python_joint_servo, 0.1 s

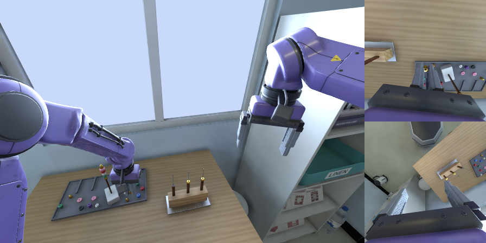R joints 140 24 69 80 90 125 -173, 478 -100 449, 0 0 -100, 0 100 0, 94. L joints 152 7 -7 115 6 -43 23, 453 312 154, 0 1 -100, -30 95 1, 12. Torso joints 718. Base. Camera 138 22 698, 83 21 -51, 24 -97 0
right.servo_j([2.441, 0.422, 1.197, 1.392, 1.566, 2.178, -3.012])
right.gripper.move(0.094)
left.servo_j([2.650, 0.118, -0.127, 1.999, 0.108, -0.746, 0.395])
left.gripper.move(0.012)
torso.move(0.718)
base.move(0.000, 0.000, 0.000)

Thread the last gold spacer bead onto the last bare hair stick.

left.servo_j([2.666, 0.019, -0.005, 1.890, 0.217, -0.906, 0.541])
left.gripper.move(0.000)
